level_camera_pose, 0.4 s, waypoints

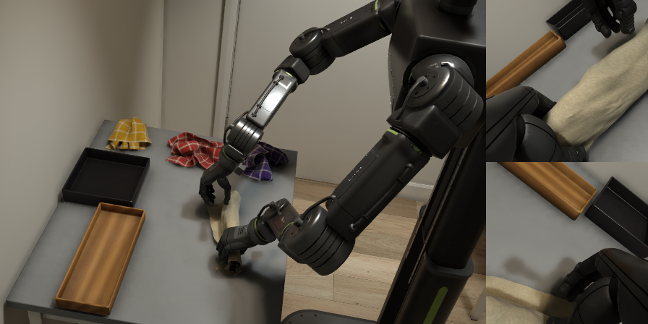R 47 1051 1127, 25 95 -16, -95 27 13, 26, tips 13 19 104, 18 58 106, 4 57 105, -10 56 102, -23 58 92. L 93 1094 996, 0 99 12, 99 2 -13, 12, tips 15 -27 105, 18 -52 105, 3 -51 105, -11 -48 103, -24 -48 92. Base. Camera 1111, 7 63 77, 99 -11 0
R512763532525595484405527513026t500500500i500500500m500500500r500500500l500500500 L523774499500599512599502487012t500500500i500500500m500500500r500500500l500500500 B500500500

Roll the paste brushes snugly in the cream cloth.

R510768532531593483407533513012t500508500i500493500m500495500r500496500l500495500 L523774499500599512599502486000t499488497i500507498m500502499r500502499
